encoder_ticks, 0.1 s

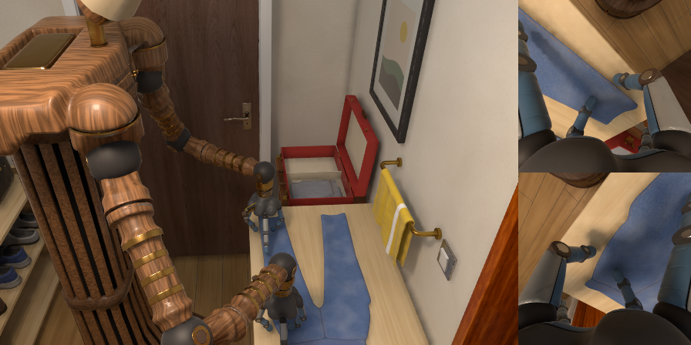R joints 68 55 -122 109 45 -76 58, 490 -241 85, 0 0 -100, 100 -1 0, 49, tips 0 -35 179, 146 0 157, 0 34 179, -146 0 157. L joints 88 33 -119 112 29 -93 37, 467 230 86, 0 0 -100, -100 2 0, 49, tips 0 35 179, 146 0 158, 0 -34 178, -146 0 157. Torso joints 549. Base. Camera 381 -1128 1341, 4 81 -58, 100 -5 -1
2818,2678,655,3287,2564,1178,2708,49,0,-35,179,146,0,157,0,34,179,-146,0,157,3049,2428,691,3318,2377,988,2466,49,0,35,179,146,0,158,0,-34,178,-146,0,157,549,0,0,2048

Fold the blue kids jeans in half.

2818,2677,654,3285,2563,1180,2707,50,0,-34,179,147,0,158,0,35,179,-146,0,158,3049,2428,689,3314,2376,992,2466,49,0,34,178,146,0,158,0,-35,179,-146,0,158,549,0,0,2048
